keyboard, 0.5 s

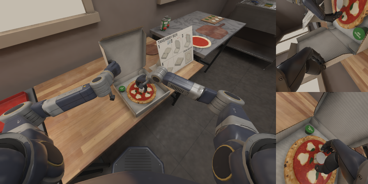R 25 559 440, 0 100 0, -65 0 76, 57, tips 16 10 124, 21 83 125, 4 83 125, -12 83 122, -27 85 109. L -175 406 471, -56 37 74, -80 -1 -60, 0, tips 15 -39 124, 21 -52 125, 4 -51 125, -13 -51 122, -28 -50 109. Base. Head 0 54. Camera 602, 0 81 59, 100 0 0

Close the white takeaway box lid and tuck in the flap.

R> r9 z14 thumb -1 -6 0 index 0 7 0 middle 0 7 0 ring 0 7 0 little 0 6 -1
